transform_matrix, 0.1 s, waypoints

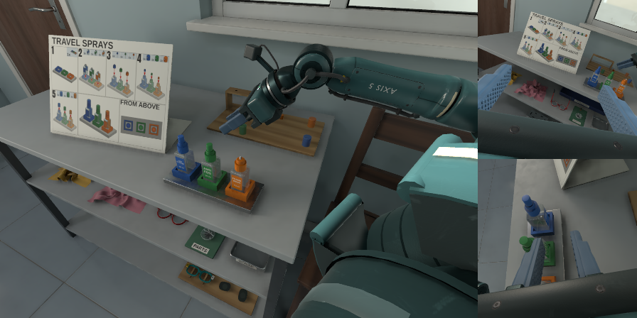R 443 -335 159, 64 38 -67, 51 -86 0, 34. L 342 312 283, 71 -70 -7, -70 -71 3, 110. Base. Head -41 40. Camera 93 -56 431, 58 -50 -64, -66 -75 0
right matrix: 0.579 0.508 0.638 0.443 0.341 -0.862 0.376 -0.335 0.741 0.000 -0.672 0.159; gripper: 0.034
left matrix: 0.072 -0.703 0.707 0.342 -0.026 -0.710 -0.703 0.312 0.997 0.032 -0.070 0.283; gripper: 0.110
base: 0.000 0.000 0.000
head: -0.721 0.699

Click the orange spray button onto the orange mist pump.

right matrix: 0.611 0.450 0.652 0.464 0.302 -0.893 0.333 -0.435 0.732 -0.006 -0.681 0.136
left matrix: 0.072 -0.703 0.708 0.342 -0.026 -0.711 -0.703 0.312 0.997 0.032 -0.070 0.283
base: 0.000 0.000 0.001
head: -0.717 0.699
